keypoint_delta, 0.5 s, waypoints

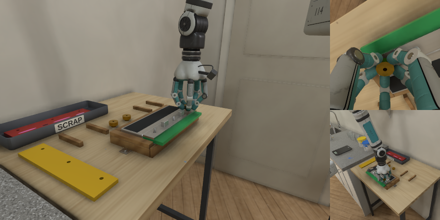R 83 195 629, 0 100 0, -93 0 37, 24, tips 0 -20 146, 18 -7 145, 12 16 146, -12 16 146, -18 -6 145. Base. Camera 258, 1 32 95, 100 -3 0

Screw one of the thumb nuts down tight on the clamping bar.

R500500500464500488537500513t500512494i487507493m491488492r507486492l515504492 B500500500
